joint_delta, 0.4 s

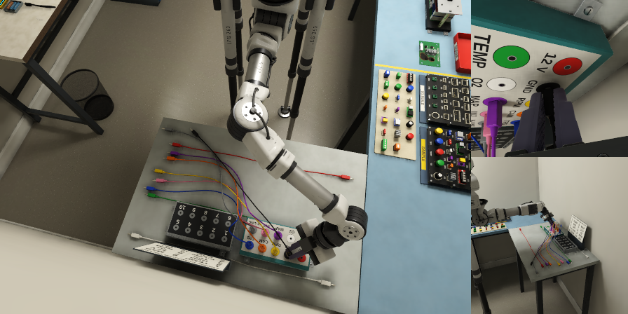R joints 15 92 -107 72 -116 95 -57, 884 80 60, 28 -56 -78, 90 44 1, 11. Torso joints 661. Base. Camera 967 -36 952, -39 -7 -92, -6 100 -5

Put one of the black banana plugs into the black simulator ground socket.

R502501499503505499500489 T499 B500500500
